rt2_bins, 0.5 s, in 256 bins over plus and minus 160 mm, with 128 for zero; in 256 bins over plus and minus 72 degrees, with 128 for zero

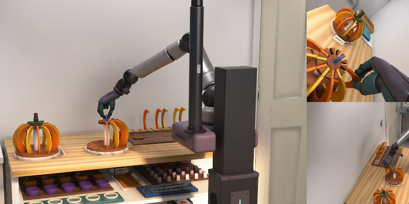R 586 341 151, 21 -2 -98, 21 98 3, 3, tips 15 39 125, 24 57 126, 6 57 125, -10 41 62, -21 39 56. Base. Camera -1805 968 637, 93 -34 -17, -34 -94 0

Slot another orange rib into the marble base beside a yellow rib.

0 128 127 129 128 128 129 255 128 128 128 128 128 128 128 128 128 128 128 128 128 128 128 128 128 128
